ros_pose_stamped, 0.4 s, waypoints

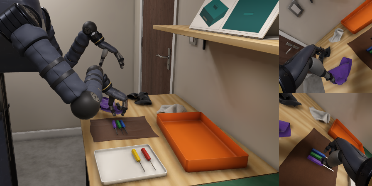R 421 8 67, 0 0 -100, 100 2 0, 12, tips 15 28 124, 16 66 126, 6 44 74, -10 40 66, -21 39 59. L 413 252 239, 0 0 -100, -100 0 0, 96, tips 15 12 123, 21 -106 124, 4 -106 125, -13 -107 122, -28 -104 102. Base. Camera 265 -1173 520, 20 94 -28, 98 -20 2
right_pose: {position: {x: 0.4213, y: 0.0076, z: 0.0671}, orientation: {x: -0.699, y: -0.716, z: -0.001, w: 0.000}}
right_gripper: {position: 0.0116}
right_thumb: {thumb_x: 0.0152, thumb_y: 0.0283, thumb_z: 0.1242}
right_index: {index_x: 0.0155, index_y: 0.0663, index_z: 0.1257}
right_middle: {middle_x: 0.0062, middle_y: 0.0435, middle_z: 0.0740}
right_ring: {ring_x: -0.0099, ring_y: 0.0398, ring_z: 0.0656}
right_little: {little_x: -0.0214, little_y: 0.0389, little_z: 0.0594}
left_pose: {position: {x: 0.4134, y: 0.2521, z: 0.2394}, orientation: {x: 0.707, y: -0.707, z: 0.000, w: 0.000}}
left_gripper: {position: 0.0960}
left_thumb: {thumb_x: 0.0150, thumb_y: 0.0120, thumb_z: 0.1231}
left_index: {index_x: 0.0211, index_y: -0.1057, index_z: 0.1242}
left_middle: {middle_x: 0.0040, middle_y: -0.1062, middle_z: 0.1253}
left_ring: {ring_x: -0.0126, ring_y: -0.1069, ring_z: 0.1215}
left_little: {little_x: -0.0282, little_y: -0.1044, little_z: 0.1022}
base: {forward: 0.0000, left: 0.0000, turn_left: 0.000}

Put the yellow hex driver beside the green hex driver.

right_pose: {position: {x: 0.4332, y: -0.1425, z: 0.0729}, orientation: {x: -0.691, y: -0.723, z: 0.000, w: 0.000}}
right_gripper: {position: 0.0110}
right_thumb: {thumb_x: 0.0153, thumb_y: 0.0284, thumb_z: 0.1242}
right_index: {index_x: 0.0154, index_y: 0.0660, index_z: 0.1256}
right_middle: {middle_x: 0.0061, middle_y: 0.0437, middle_z: 0.0741}
right_ring: {ring_x: -0.0099, ring_y: 0.0398, ring_z: 0.0658}
right_little: {little_x: -0.0211, little_y: 0.0389, little_z: 0.0592}
left_pose: {position: {x: 0.4134, y: 0.2521, z: 0.2395}, orientation: {x: 0.707, y: -0.707, z: 0.000, w: 0.000}}
